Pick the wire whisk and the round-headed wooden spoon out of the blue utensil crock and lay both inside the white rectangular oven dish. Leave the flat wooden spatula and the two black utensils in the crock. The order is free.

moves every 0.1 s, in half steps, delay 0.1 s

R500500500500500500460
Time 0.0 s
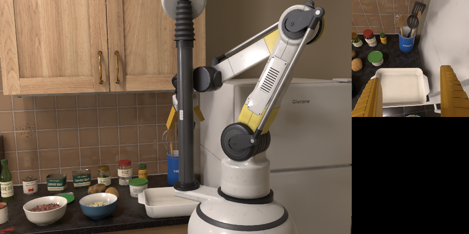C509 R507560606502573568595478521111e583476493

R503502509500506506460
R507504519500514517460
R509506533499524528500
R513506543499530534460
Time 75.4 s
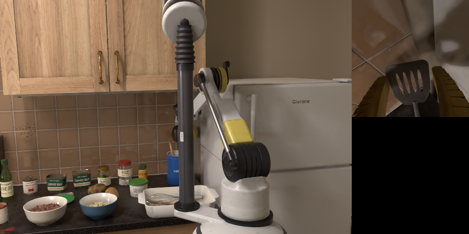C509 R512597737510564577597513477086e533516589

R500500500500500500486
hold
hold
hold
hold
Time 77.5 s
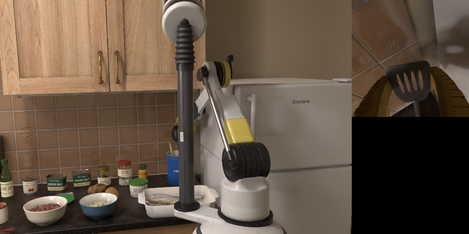C509 R511589735501555583598516488074e535511584

hold
hold
R494498500500500497500
R489494500500498494500
R484492498500498492500
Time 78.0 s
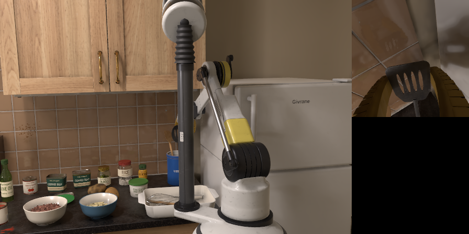C509 R510589735501555583598516488073e535511584

R486492497500498492500
R486492494500498494500
R486490491500496494500
R486490491502494496500
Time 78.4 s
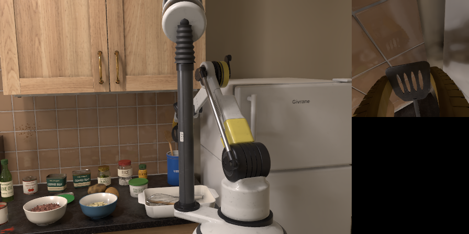C509 R507588734503555583599510490074e534510583

R488490490503494494500
R488490490502494493500
R485492490502496493500
R485494493500498494500
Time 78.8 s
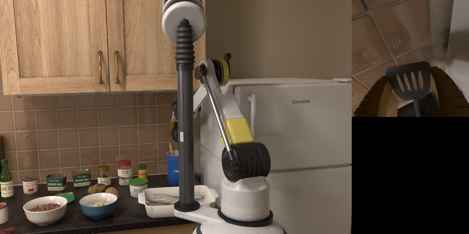C509 R504586732502554584600506494074e533509582

R485494493499498493500
R489496494499498493500
R492498494
hold
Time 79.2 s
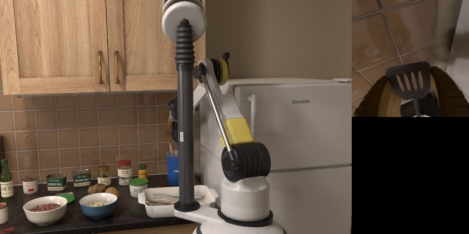C509 R501584731503554584600501496074e532508580

hold
R500498500499500499500
hold
hold
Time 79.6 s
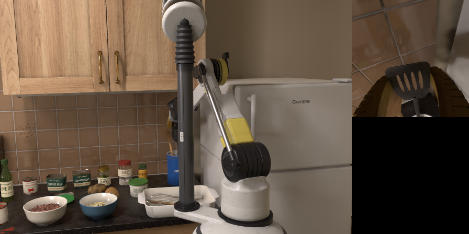C509 R501584731503554584600500496074e531508580

R500500500503502500500
R501500499506502500500
R500500497507502499500
R500498497507500499500
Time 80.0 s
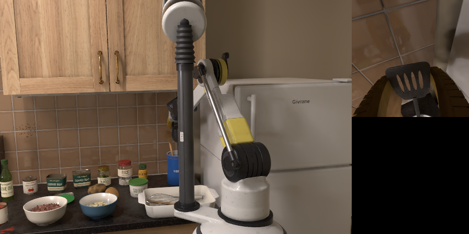C509 R501584731504553585600500495074e531508580

R499500499507500499500
R499500499506502500500
R499502501506502500500
R500502503504500499500
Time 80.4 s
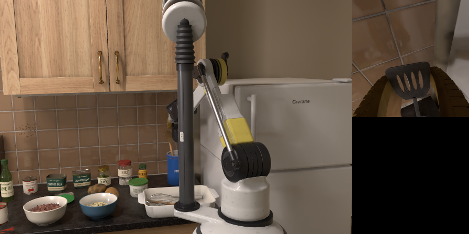C509 R501584730505548587600500494074e531508580

R500502503
hold
hold
R500502500
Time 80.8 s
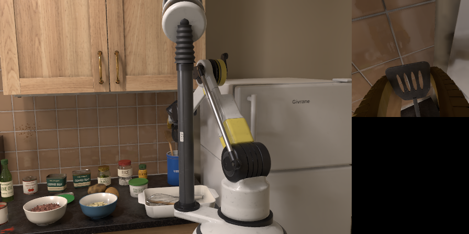C509 R501585731505547588600500494074e530509581

hold
R500504500
hold
hold
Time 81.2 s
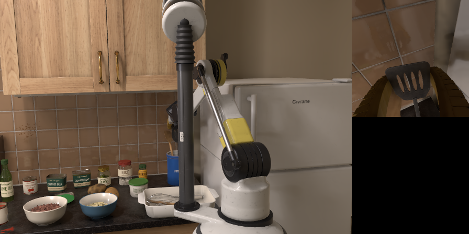C509 R501585731505546588600500494074e530509581

hold
R500500500500500500509
hold
hold
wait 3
